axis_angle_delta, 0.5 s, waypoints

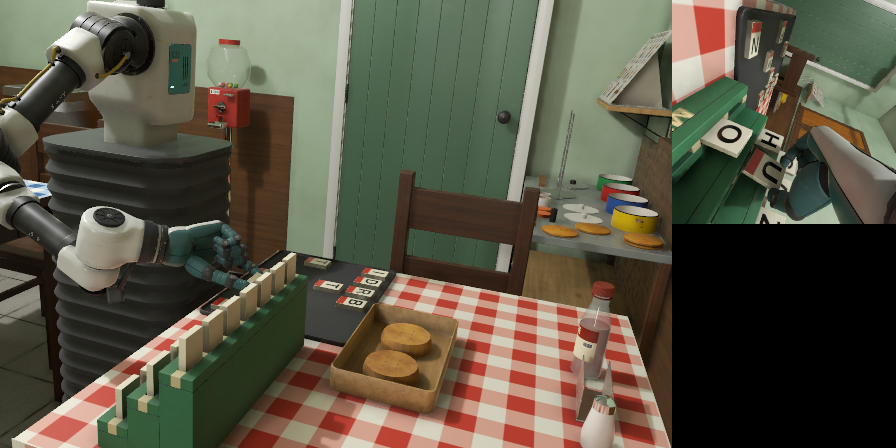R 468 -405 141, 95 3 -30, -1 100 4, 19, tips 15 22 124, 15 67 125, 7 45 62, -10 42 56, -22 41 51. Base. Camera 853 -1178 498, -29 91 -29, 94 33 7

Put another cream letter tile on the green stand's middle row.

position: -0.4 -0.1 -0.9; rotation: -0.43 -0.90 0.06 8.1; gripper: 0.4; thumb: 0.0 1.9 -0.5; index: 0.3 -1.7 -0.5; middle: 0.0 0.0 0.0; ring: 0.0 0.0 0.0; little: 0.0 0.0 0.0
base: 0.0 0.1 0.0
